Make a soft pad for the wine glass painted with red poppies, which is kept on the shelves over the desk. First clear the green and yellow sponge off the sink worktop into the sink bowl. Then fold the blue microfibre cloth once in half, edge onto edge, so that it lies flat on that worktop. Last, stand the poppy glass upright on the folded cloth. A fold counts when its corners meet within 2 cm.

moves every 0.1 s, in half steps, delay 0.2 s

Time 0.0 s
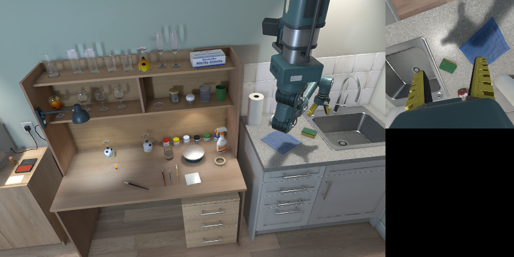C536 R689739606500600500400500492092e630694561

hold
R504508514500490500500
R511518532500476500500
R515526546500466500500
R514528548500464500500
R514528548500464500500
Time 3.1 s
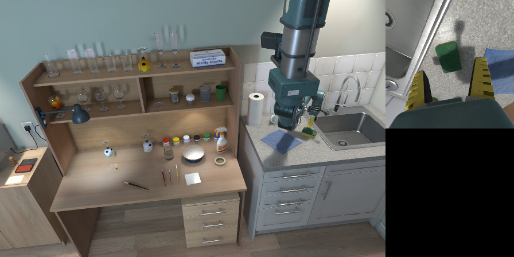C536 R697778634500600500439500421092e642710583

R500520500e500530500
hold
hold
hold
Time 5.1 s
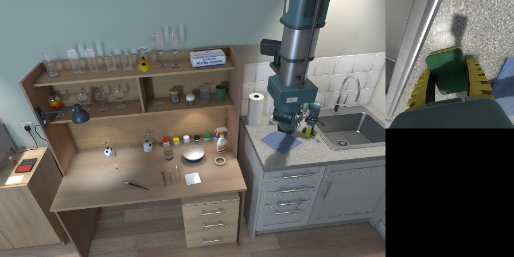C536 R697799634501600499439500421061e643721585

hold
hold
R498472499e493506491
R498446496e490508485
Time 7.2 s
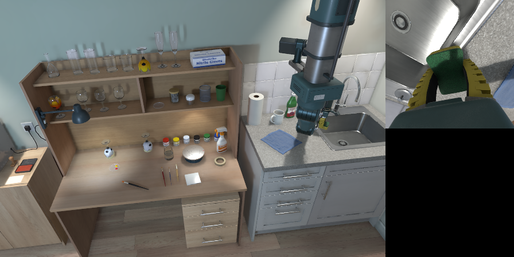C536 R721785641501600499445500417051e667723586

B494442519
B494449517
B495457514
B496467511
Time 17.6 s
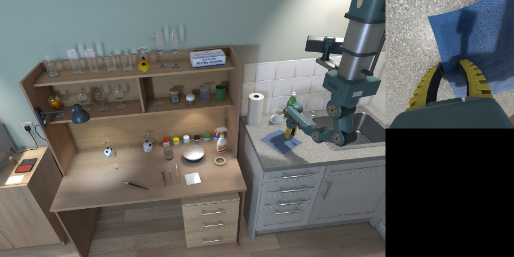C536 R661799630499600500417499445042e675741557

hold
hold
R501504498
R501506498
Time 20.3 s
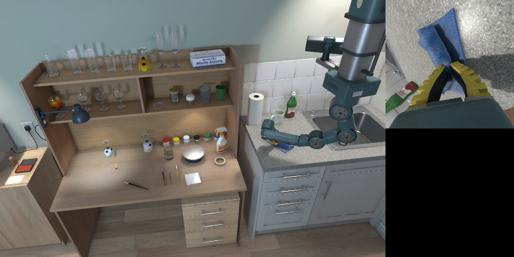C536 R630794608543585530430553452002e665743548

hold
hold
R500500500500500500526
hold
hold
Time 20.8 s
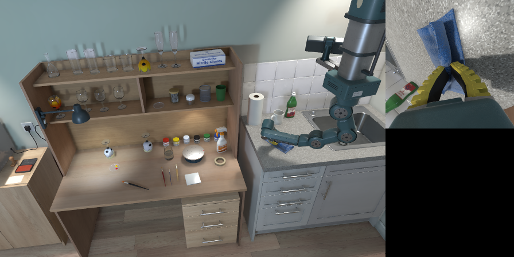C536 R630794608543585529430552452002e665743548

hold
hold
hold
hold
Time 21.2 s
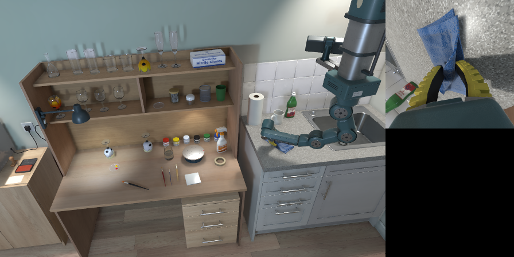C536 R630794608543585529430552452027e665743548

hold
R497506498493502512509
R491510495484502523500
R488508493481500528500
R483506490483500525500
R473504482491500516500
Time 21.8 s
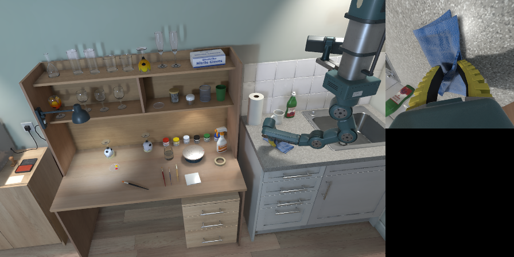C536 R629796608536590524425543450037e667743548

R464498474
R464484467499500502500
R472468465
R485450466
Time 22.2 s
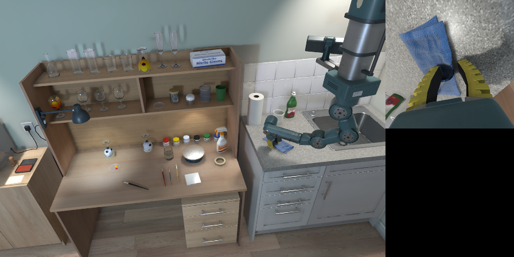C536 R624796604525595517421530447037e668742548

R498440468
R501438470
R501440470
R502444473
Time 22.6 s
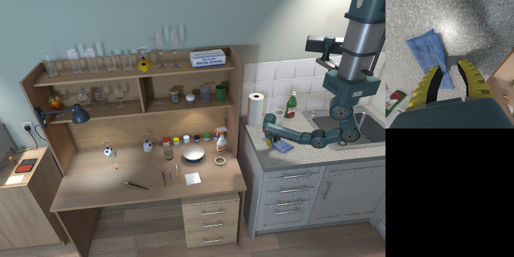C536 R620786597524595517421530447037e668740546

R501452478
R501472487
hold
hold
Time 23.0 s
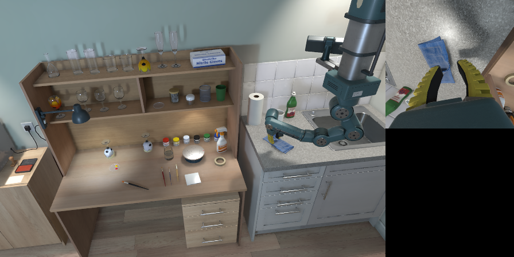C536 R620774591524595517421530447037e669735545

R500500500
R502500504499500502463
R518506520497508510500
R537512540493516519500
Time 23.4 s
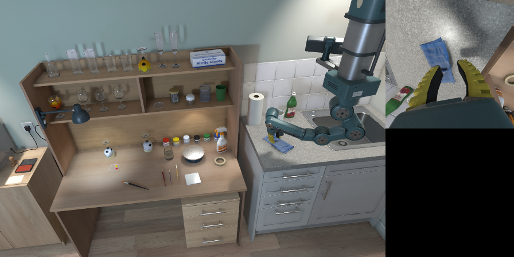C536 R620773590525595517421530447037e669734544

R548516553492520525500
R547514558490520529500
R549514559490520529500
R552514558491522527500
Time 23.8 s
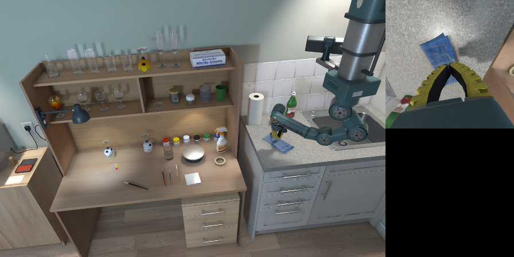C536 R628776599512599509412514455000e674734544

R552514558491522527500
R549514559491522527500
R549514559493522528500
R548518556493520528500
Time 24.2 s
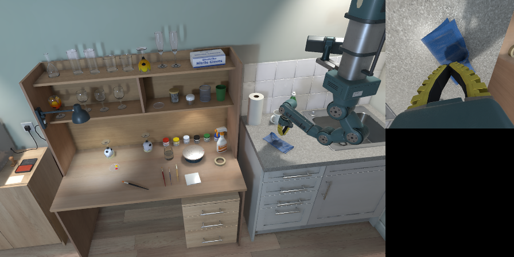C536 R639779612491600501405492470000e677735545

R539532548494516522500
R522544538495512516500
R501554522
R487552511
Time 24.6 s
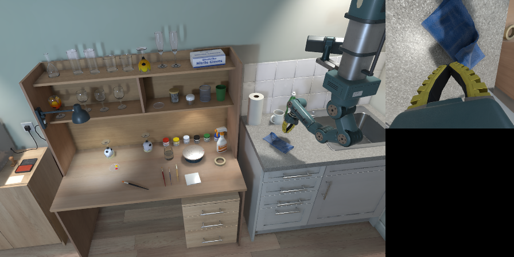C536 R648783622474596498405474483000e677736550

R467536501501502498500
R453518498
R442508496
R442504496
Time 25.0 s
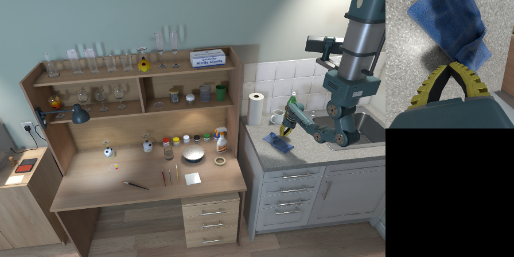C536 R645793625471596497405471486000e676739553

R442500496
R442500496
R443502494
R443500494
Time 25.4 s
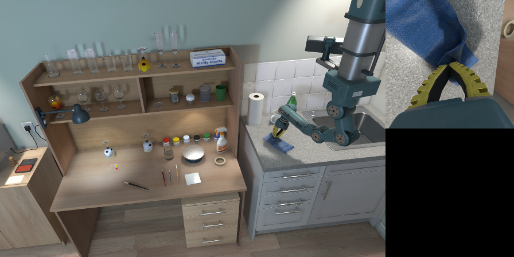C536 R631794624471596497405471487000e673739555

R442496496
R442492496
R445484495
R450476494
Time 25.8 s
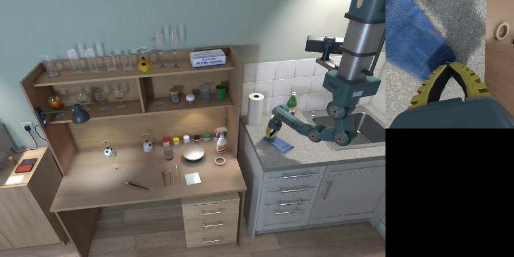C536 R619794623471596497405471487000e669739557

R460466493
R473460491
R487472495
R497490498
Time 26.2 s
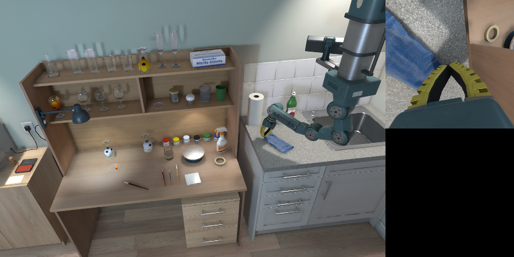C536 R609788622471596497405471487000e665737559

hold
hold
R502490476501500491536
R504482449500500479500
R506476427503498472500
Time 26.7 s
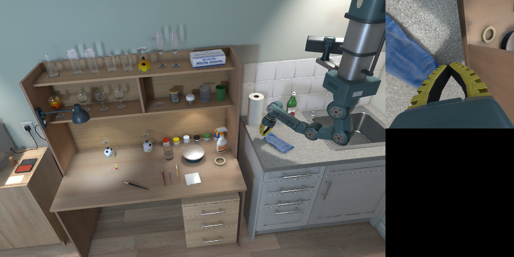C536 R608786621471596497405471487000e664736559

R507472421503500467500
R509470417502500464500
R508470419501500466500
R507474425502500469500
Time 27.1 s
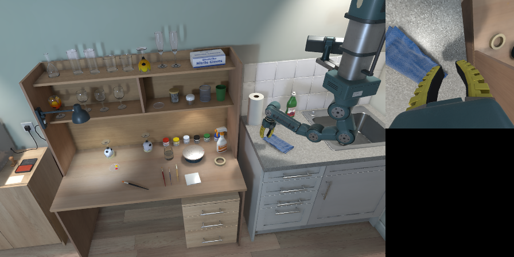C536 R609781608489599500402489486036e665735553

R506480439502500473500
R504488465500500484500
R503496488
Re497488501
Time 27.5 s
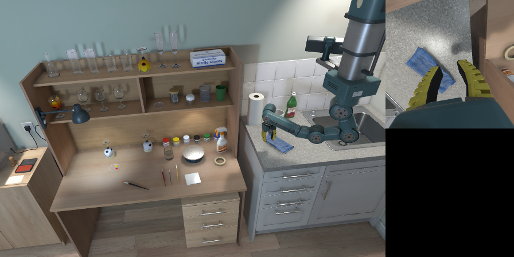C536 R611775592512599502402512486037e663734548

R500500500498500499500
hold
hold
R516506509501514503540
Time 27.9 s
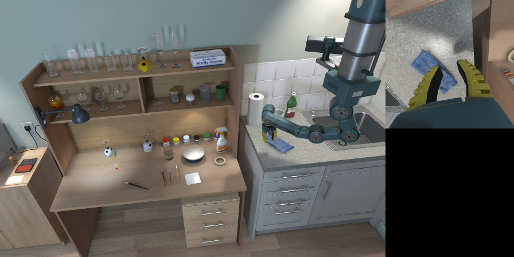C536 R611774591514599502402514486037e663733548

R530510520501530503540
R539512525502536504540
R534512525502536504531
R537514524502536504500
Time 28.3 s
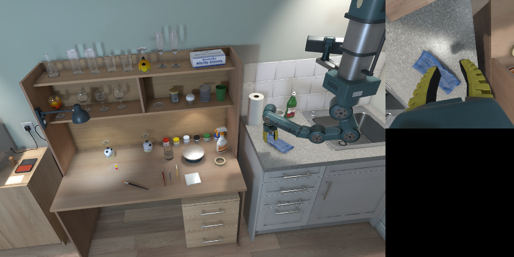C536 R614776593513599500401513497053e665733548

R537512524502536504500
R537512524502534504500
R535512523502534504500
R534512525502536504500
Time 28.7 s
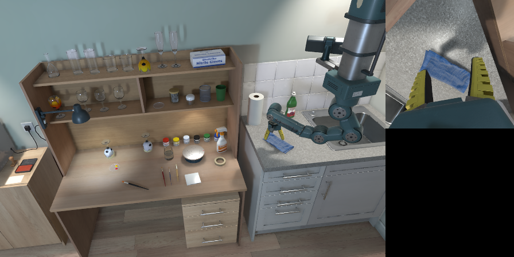C536 R622778598510599499403510524085e669735548

R537512524502536504500
R537510524502534504500
R535512523502534504500
R535512523502536504500
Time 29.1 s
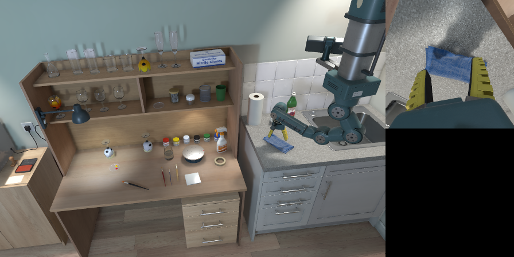C536 R629781603507600498411507546085e673736547

R535512523504536505500
R533516522504534505500
R532520521502534504500
R527530521502526501500
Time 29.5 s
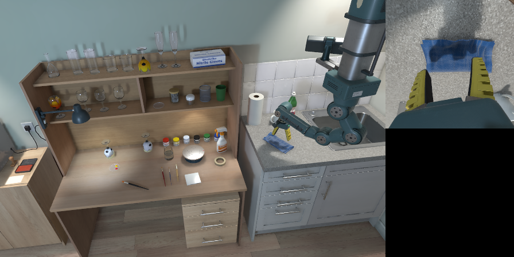C536 R637783608502600499429503570085e675737547

R525540517502516501500
R518546513502504501500
R514546508500496500500
R508536507500492500500
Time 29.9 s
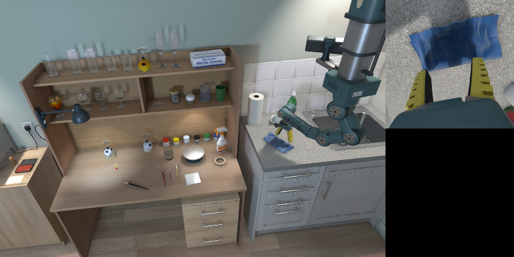C536 R643790613500600499443501582085e677738546

R509526505502492501500
R505514503
hold
hold
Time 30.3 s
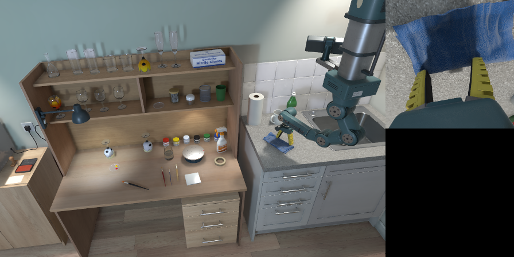C536 R646797614500600499441501580085e677740546

hold
R499480502
R494462506
R483462520501502498500
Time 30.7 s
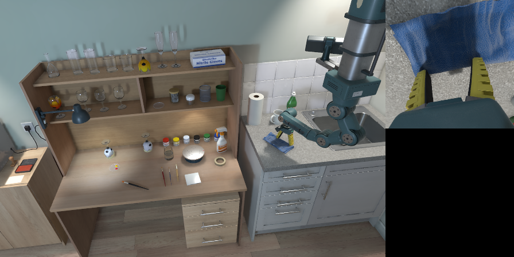C536 R646798614500600500440500580085e677740546

R473478530499504497500
R468492539500508500500
R470504540500508500500
R484520528
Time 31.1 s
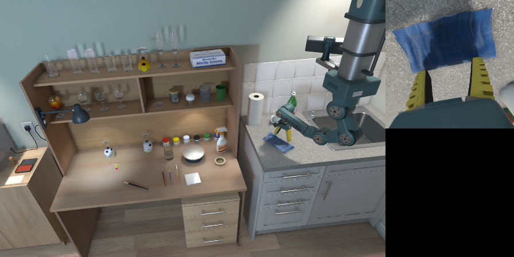C536 R643792618501600500441500581085e674739550

R495530516
R505532503
R503522502
R502504501
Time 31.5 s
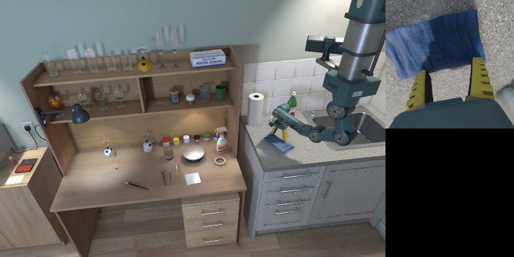C536 R639795624501600500444501583085e669739556

R498486499
R491470495
R484466488
R470476480
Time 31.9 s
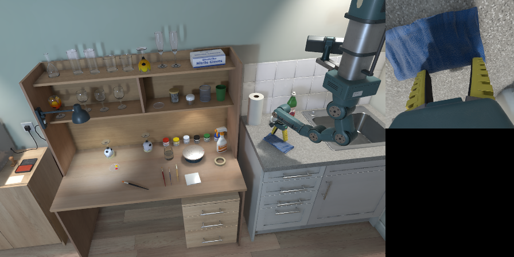C536 R639796624501600500444500583085e670739556

R457490470
R450498466
R449500468
R456502472
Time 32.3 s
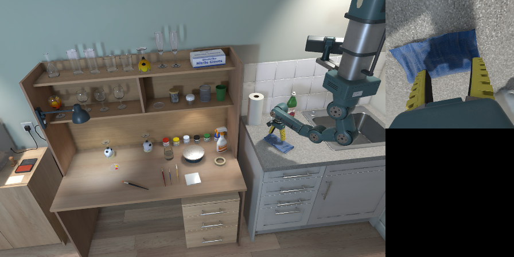C536 R632791619501600500444500583085e669739555

R466502475
R482502487
hold
R500500500
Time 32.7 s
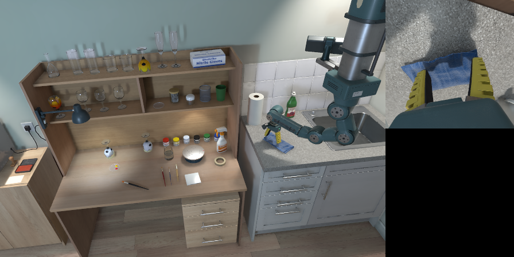C536 R623792614501600500444500583085e667739553

hold
R500502500500502500507
R498512499
R495522497
R495526497499500502500
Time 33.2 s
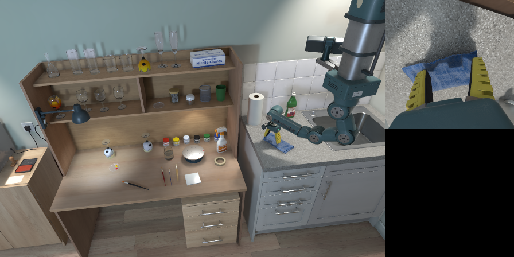C536 R623792613501600500444500583085e667739553

R494524499
R496520500
R495516497
R498510499
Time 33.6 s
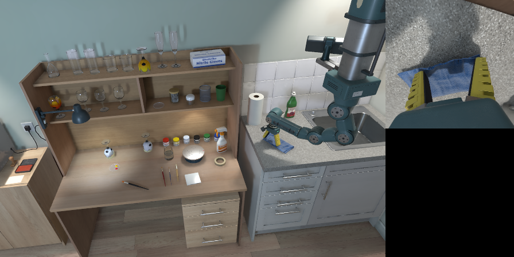C536 R622796613500600500445500583092e667740553

hold
R500500500
hold
R500496500
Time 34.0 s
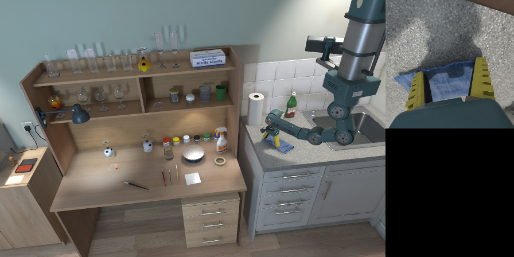C536 R621799613500600500444500583092e667740553

R500480500
R503462499
R516446496
R535440488
R553446480
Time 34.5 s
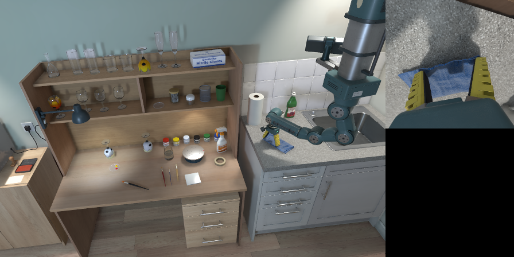C536 R621796613500600500444500583092e667740553

R565456476
R564464477
R553472480
R529484489
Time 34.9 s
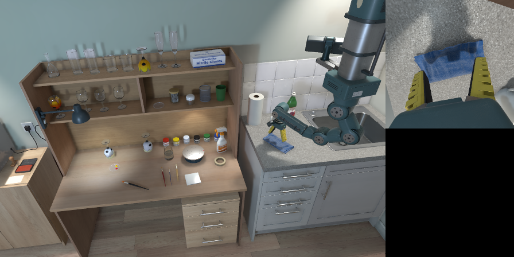C536 R632783609499600500444500583092e674738548

hold
hold
R500500500
R499504497500502500484
